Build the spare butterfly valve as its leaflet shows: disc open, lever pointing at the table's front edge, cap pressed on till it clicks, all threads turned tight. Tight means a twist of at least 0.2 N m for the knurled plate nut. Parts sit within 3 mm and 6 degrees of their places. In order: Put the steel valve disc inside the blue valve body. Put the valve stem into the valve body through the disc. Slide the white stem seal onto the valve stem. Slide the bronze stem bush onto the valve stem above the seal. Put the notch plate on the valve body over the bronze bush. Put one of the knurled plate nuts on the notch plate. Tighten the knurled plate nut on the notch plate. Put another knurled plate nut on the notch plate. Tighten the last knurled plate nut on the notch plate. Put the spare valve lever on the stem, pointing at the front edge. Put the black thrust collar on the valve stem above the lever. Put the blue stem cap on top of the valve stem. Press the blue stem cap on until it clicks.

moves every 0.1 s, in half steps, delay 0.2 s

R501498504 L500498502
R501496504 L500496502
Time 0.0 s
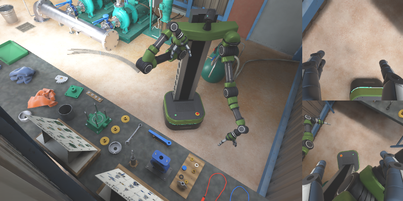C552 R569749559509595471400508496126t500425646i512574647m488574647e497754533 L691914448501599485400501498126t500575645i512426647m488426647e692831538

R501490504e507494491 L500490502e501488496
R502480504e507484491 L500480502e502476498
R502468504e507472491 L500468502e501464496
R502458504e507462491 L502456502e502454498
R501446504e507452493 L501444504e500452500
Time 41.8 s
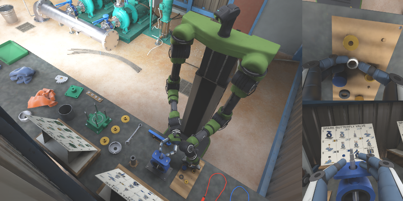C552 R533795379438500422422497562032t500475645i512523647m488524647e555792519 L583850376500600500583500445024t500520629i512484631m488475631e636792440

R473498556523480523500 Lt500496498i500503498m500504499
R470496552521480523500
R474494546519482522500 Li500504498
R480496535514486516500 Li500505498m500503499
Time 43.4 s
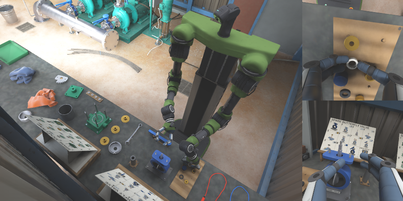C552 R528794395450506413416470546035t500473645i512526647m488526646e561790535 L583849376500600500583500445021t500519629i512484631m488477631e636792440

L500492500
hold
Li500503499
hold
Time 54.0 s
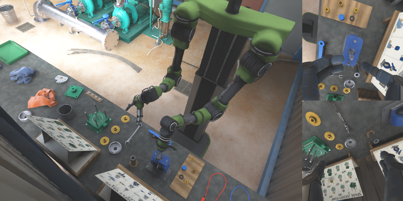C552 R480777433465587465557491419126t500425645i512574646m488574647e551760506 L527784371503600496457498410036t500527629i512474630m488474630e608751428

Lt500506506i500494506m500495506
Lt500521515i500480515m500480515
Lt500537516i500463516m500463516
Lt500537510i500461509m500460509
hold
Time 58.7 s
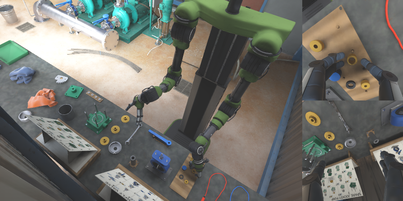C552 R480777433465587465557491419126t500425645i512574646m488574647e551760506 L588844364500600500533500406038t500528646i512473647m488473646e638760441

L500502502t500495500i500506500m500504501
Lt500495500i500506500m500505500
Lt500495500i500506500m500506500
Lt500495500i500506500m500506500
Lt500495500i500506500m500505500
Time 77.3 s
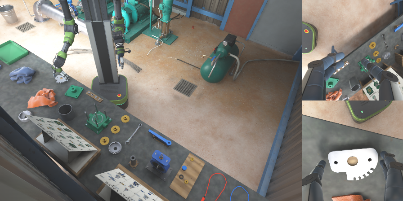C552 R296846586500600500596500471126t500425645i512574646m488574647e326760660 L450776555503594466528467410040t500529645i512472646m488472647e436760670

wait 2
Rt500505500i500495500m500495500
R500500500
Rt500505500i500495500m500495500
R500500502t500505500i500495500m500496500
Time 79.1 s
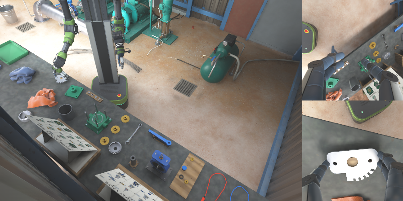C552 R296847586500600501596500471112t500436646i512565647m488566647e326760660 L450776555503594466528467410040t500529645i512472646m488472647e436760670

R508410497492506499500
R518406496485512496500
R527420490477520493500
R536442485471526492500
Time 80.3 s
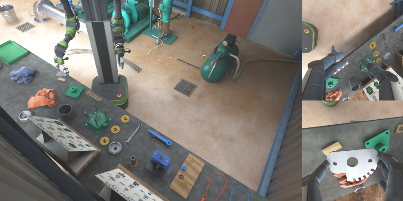C552 R311822578506593462578472444112t500436646i512565647m488566647e327759674 L450776555503594466528467410040t500529645i512472646m488472647e436760670

R555468475473538477500
R555468475475540475500
R557468474477540475500
R557468472479540475500
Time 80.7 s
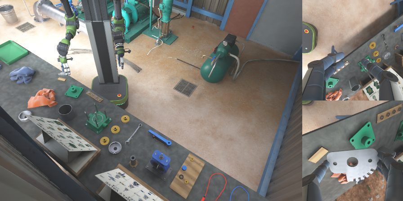C552 R320817573506584447561454435112t500436646i512565647m488566647e326758677 L450776555503594466528467410040t500529645i512472646m488472647e436760670

R559466472480540472500
R559466472482540472500
R559466472484540472500
R559466472488540471500
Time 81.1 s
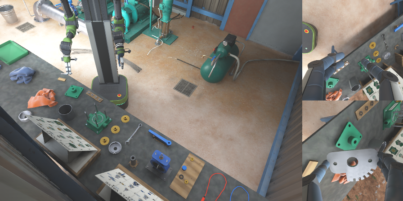C552 R329812568504576436537439430112t500436646i512565647m488566647e324758677 L450776555503594466528467410040t500529645i512472646m488472647e436760670

R557466472490540469500
R557466470492540469500
R557466470494540469500
R559466472496540468500
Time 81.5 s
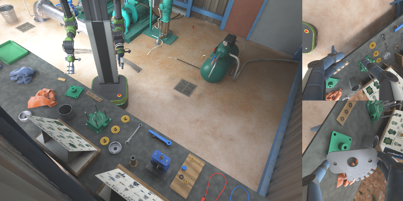C552 R337807564501572430514431429112t500436646i512565647m488566647e323759674 L450776555503594466528467410040t500529645i512472646m488472647e436760670

R559466472498540468500
R557466472500540470500
R555466471502540469500
R555466473504540469500
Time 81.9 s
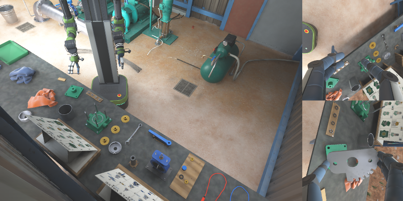C552 R348801558496570429481429432112t500436646i512565647m488566647e324759669 L450776555503594466528467410040t500529645i512472646m488472647e436760670

R555466473508540469500
R555466473510540468500
R555466471512540470500
R555466471512540470500
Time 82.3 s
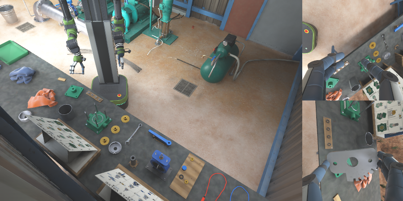C552 R356796553492573432455437437112t500436646i512565647m488566647e326760661 L450776555503594466528467410040t500529645i512472646m488472647e436760670

R553466471515540472500
R553466473518540471500
R551466473520538471500
R551466473523538473500
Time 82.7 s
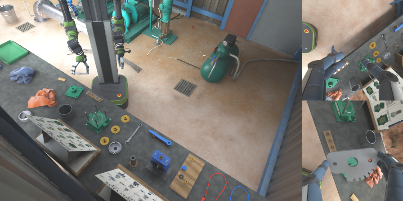C552 R364792548490578439434449445112t500436646i512565647m488566647e329759651 L450776555503594466528467410040t500529645i512472646m488472647e436760670

R551466471525536475500
R551466471525536477500
R549468472527534476500
R547468474529534478500i500473503m500477503
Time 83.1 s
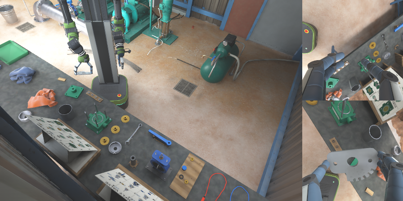C552 R374787543491588453415469457112t500436646i512565647m488566647e334758640 L450776555503594466528467410040t500529645i512472646m488472647e436760671

R545468474534534480500
R545468474536534483500
R543470472536532485500
R541470473536530485500
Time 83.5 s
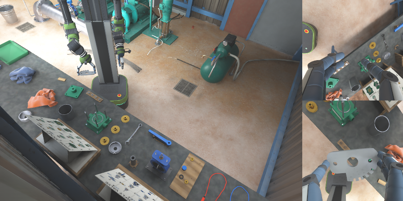C552 R380783539494595468406483469112t500436646i512565647m488566647e338754629 L450776555503594466528467410040t500529645i512472646m488472647e436760671

R539472475535528487500
R534474480533524490500
R523482489523516493500
hold
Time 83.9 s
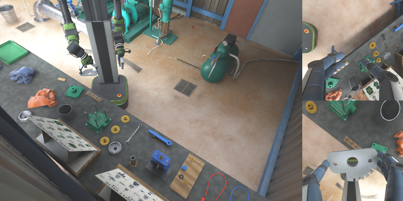C552 R388778535498600491401497486112t500436646i512565647m488566647e343747616 L450777555503594466528467410040t500529645i512472646m488472647e436760671

R502494502504504498500
hold
hold
hold
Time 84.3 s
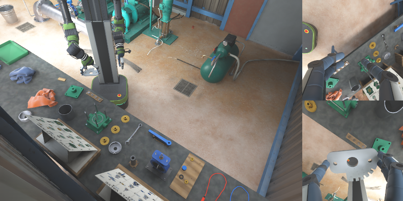C552 R391777534500600499400500492112t500436646i512565647m488566647e344744611 L450776555503594466528467410040t500529645i512472646m488472647e436760671

hold
B500501500
B501503499
B503507497
B505511496
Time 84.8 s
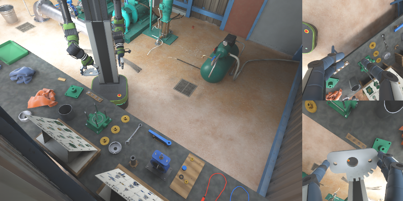C552 R391777534501600499400501492112t500436646i512565647m488566647e344744611 L450776555503594466528467410040t500529645i512472646m488472647e436760671

B507515495
B508518494
B509521492
B511525491
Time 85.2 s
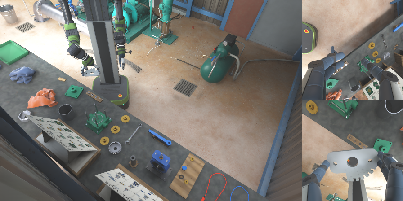C552 R393777532501600499400501493112t500436646i512565647m488566647e348744610 L453776553503594466527467410040t500529645i512472646m488472647e440760668

B513529489
B514532488
B515534487
B517538487
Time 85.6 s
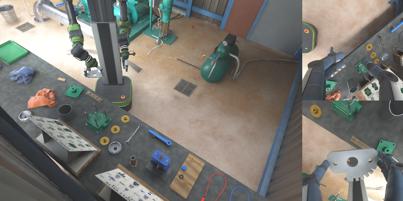C552 R400777528501600499400501496112t500436646i512565647m488566647e357744607 L460776547502594466524467409040t500529645i512472646m488472647e451760663

B518541485
B519544484
B521546483
B522549482
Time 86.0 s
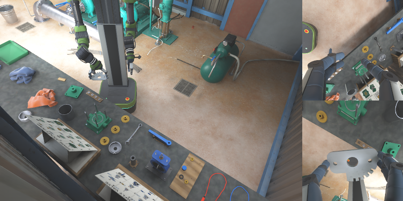C552 R410777521501600499400501500112t500436646i512565647m488566647e370744602 L471776538500594466521467408040t500529645i512472646m488472647e467760654

B523552481
B524554480
B526556479
B527559478
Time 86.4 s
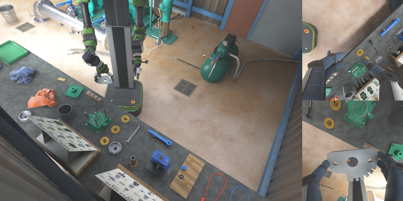C552 R421777513500600499400501505112t500436646i512565647m488566647e388744595 L483776527499594466516467407040t500529645i512472646m488472647e487760642

B527561478
B528562477
B529563477
B529565476
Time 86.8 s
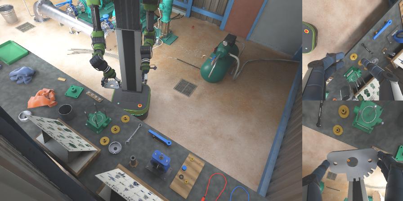C552 R438777500500600499401501512112t500436646i512565647m488566647e408744585 L501776509496594466510467406040t500529645i512472646m488472647e510760625

B530566476
B531567475
B531568475
R500498500 B531569475
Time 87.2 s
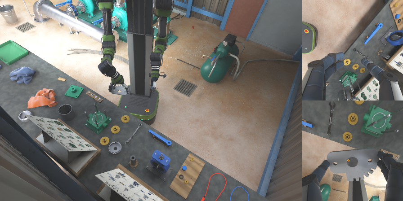C552 R452777487500600499402500518112t500436646i512565647m488566647e430744572 L515776493494594467504467406040t500529645i512472646m488472647e534760605

B531569475
B532569474
B532569474
B532570474
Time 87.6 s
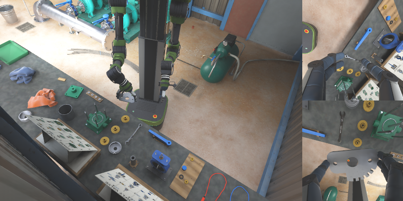C552 R469777469500600499404500526112t500436646i512565647m488566647e452744557 L532776469491594467496467406040t500529645i512472646m488472647e558760582

B531569475
B531569475
B531568475
B530567475
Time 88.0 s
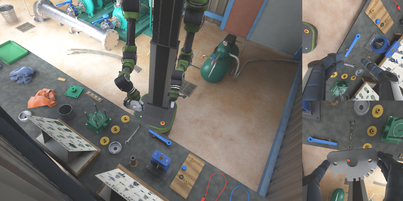C552 R483777451500600499406500534112t500436646i512565647m488566647e472744540 L546777446489594468488467406040t500529645i512472646m488472647e581760557

B530565476
B529564476
B529563477
B528562477
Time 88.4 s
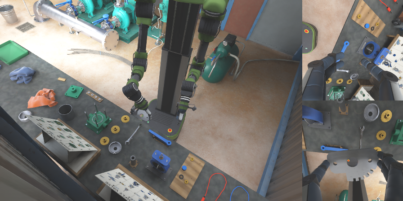C552 R495777432500600499409500541112t500436646i512565647m488566647e491744523 L558777423486594469481467408040t500529645i512472646m488472647e601760531

B527560478
B526558479
B525556480
B524554480
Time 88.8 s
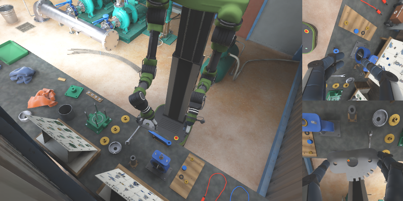C552 R505777415500600499412500547112t500436646i512565647m488566647e508744505 L567777401484594470475467409040t500529645i512472646m488472647e617760506

B523551481
B522549482
B521546483
B519543484
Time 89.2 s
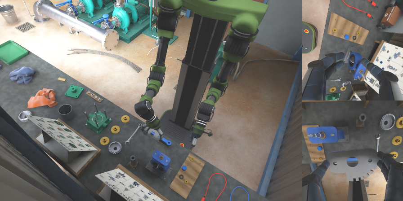C552 R513777399500600499415500552112t500436646i512565647m488566647e521744489 L574777381482594471470467411040t500529645i512472646m488472647e630760483

B518540485
B516538486
B515535487
B514531489
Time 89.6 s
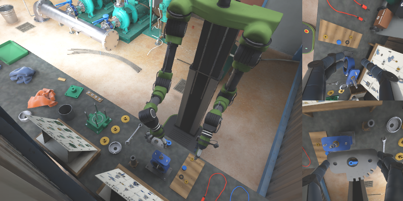C552 R519777385500600499417500556112t500436646i512565647m488566647e531744475 L578777365481594472465467412040t500529645i512472646m488472647e640760464

B512527490
B510524491
B509521492
B508517494
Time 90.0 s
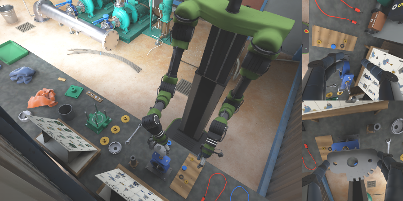C552 R522777376500600499419500559112t500436646i512565647m488566647e538744465 L582777353480594473462467414040t500529645i512472646m488472647e646760450

B506513495
B504510497
B503507498
hold
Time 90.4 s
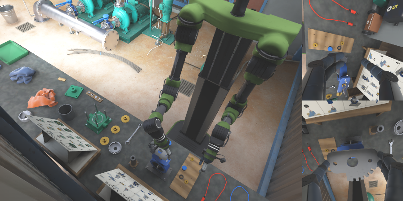C552 R524777370500600499421500561112t500436646i512565647m488566647e541744459 L583777346479594473460467414040t500529645i512472646m488472647e649760442

hold
hold
R505508509500498500500 L497514504502500498500
R511518511500496500500 L492534503505500495500
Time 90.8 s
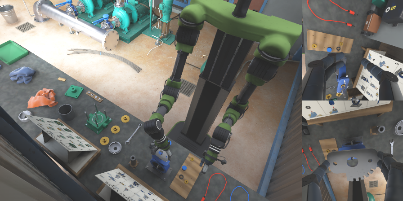C552 R525777369500600499421500561112t500436646i512565647m488566647e542744458 L583777345479594473460467415040t500529645i512472646m488472647e650760440

R518528512500494500500 L488564502509500493500
R518528512500494500500 L482588502513500490500
R513520510 L478608503517500488500
R507508507500496500500 L476618503518498486500
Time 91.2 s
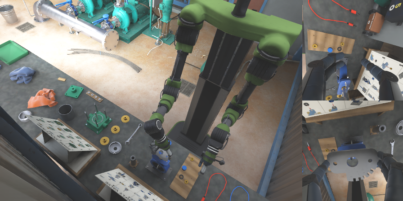C552 R525779370500600499420500560112t500436646i512565647m488566647e543745459 L582781345481595475459470414040t500529645i512472646m488472647e650760440

L474622503520498485500
L472624506520500485500
L474626503520500485500
L474626503518500486500
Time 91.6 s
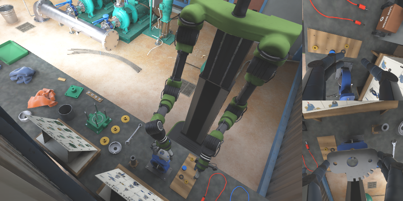C552 R527782371500600499418500558112t500436646i512565647m488566647e544746460 L578800345489598485458482411040t500529645i512472646m488472647e647760436

L478620505517500488500
Ri500472503m500478503 L482610504513500490500
L490588503507500493500
L494566503
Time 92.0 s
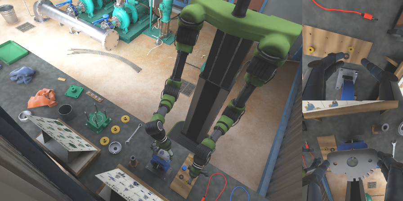C552 R527782371500600499418500558112t500436646i512565647m488566647e544746460 L574821346497600496457495410040t500529645i512472646m488472647e640759429

L499538504
L501518504500500500500
hold
hold
